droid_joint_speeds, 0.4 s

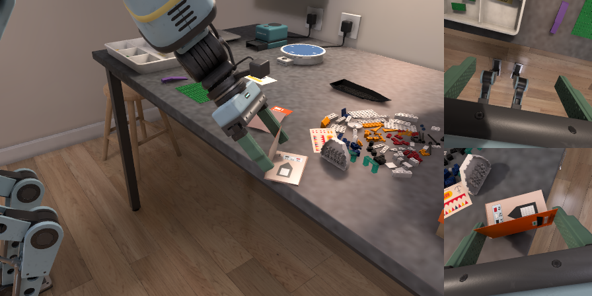R joints 0 133 -10 109 54 -44 127, 501 -600 36, 35 -58 -74, -86 -51 0, 91. L joints 146 10 -88 84 -70 97 -104, 498 -9 224, 0 0 -100, 0 -100 0, 110. Torso joints 280. Camera 110 -982 365, 50 69 -52, 81 -59 0

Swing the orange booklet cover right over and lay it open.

[-0.15, -0.10, 0.11, 0.20, -0.65, -0.53, 0.54, 0.18, 0.00, 0.00, 0.00, 0.00, 0.00, 0.00, 0.00, 0.00, 0.000]
